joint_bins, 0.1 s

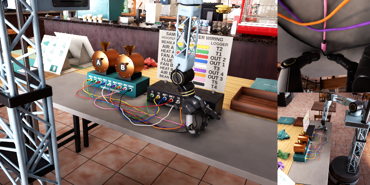R joints 41 86 8 91 56 -29 -93, 548 -430 10, 5 -41 -91, 99 -7 9, 19, tips 0 -22 158, 30 125 157, 0 20 160, -30 125 157. Torso joints 826. Base. Camera -430 -820 586, 73 58 -36, 62 -78 3

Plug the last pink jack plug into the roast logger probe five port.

127 128 129 129 128 127 129 32 128 128 128 128 128 128 128 128 128 128 128 128 128 128 128 128
